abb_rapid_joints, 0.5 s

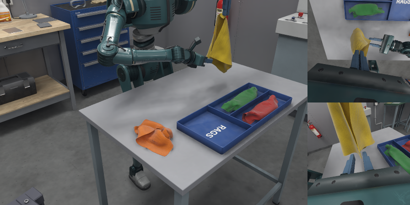R joints 56 46 -77 109 -62 28 -57, 422 8 170, 9 94 -33, 99 -11 -2, 24. L joints 122 26 -97 90 -62 97 51, 442 88 384, 1 -1 -100, -22 -98 1, 3. Torso joints 466. Base. Camera 1201 -1049 665, -65 58 -49, 67 74 -2
T_ROB_R: MoveAbsJ [56.1,46.4,-76.9,109.2,-61.8,27.5,-57.2], vmax, fine, tool0;
T_ROB_R: g_MoveTo 23.8;
T_ROB_L: MoveAbsJ [122.0,26.1,-96.6,89.6,-61.5,97.3,51.2], vmax, fine, tool0;
T_ROB_L: g_MoveTo 2.6;
Set_torso [465.9];
Set_base [0.0,0.0,0.0];

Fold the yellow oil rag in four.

T_ROB_R: MoveAbsJ [56.3,45.3,-77.0,108.4,-61.8,27.4,-56.8], vmax, fine, tool0;
T_ROB_L: g_MoveTo 0.5;
Set_base [-0.1,-0.2,0.0];
